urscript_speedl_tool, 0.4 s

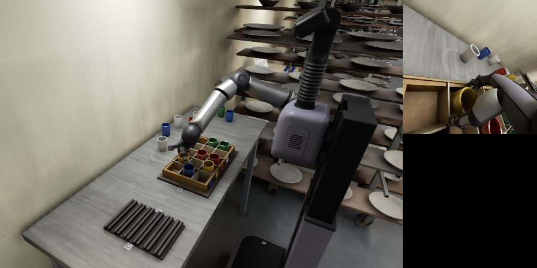R -60 633 873, 2 100 1, -31 0 95, 63, tips 12 1 104, 20 77 105, 5 77 106, -8 33 53. Base. Camera 696, 2 50 86, 100 -4 0

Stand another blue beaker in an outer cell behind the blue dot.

speedl(in_tool([-0.001, 0.000, -0.030, 0.00, 0.00, 0.00]), a=5)
rq_move(57)
set_thumb([0.000, 0.000, 0.000])
set_index([0.000, 0.000, 0.000])
set_middle([0.000, 0.000, 0.000])
set_ring([0.000, 0.000, 0.000])
set_base([0.000, 0.000, 0.000])
